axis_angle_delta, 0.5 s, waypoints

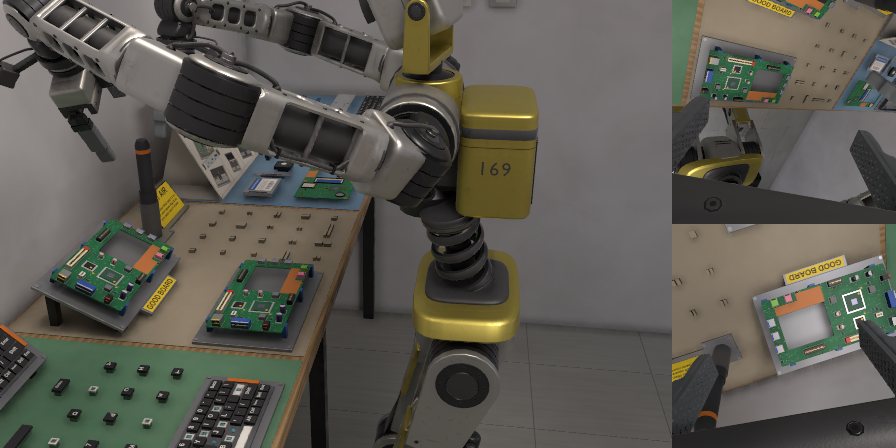R 495 -100 1150, 8 13 -99, 5 99 13, 110. L 474 181 1243, -9 -54 -83, 16 -83 53, 110. Base. Camera -37 1197 1569, 17 -90 -41, -98 -18 -2

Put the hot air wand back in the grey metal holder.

right position: -0.1 0.2 -0.1; rotation: 0.58 0.79 0.23 0.3; gripper: 11.0
left position: 0.0 0.0 0.0
base: 0.0 0.0 0.0
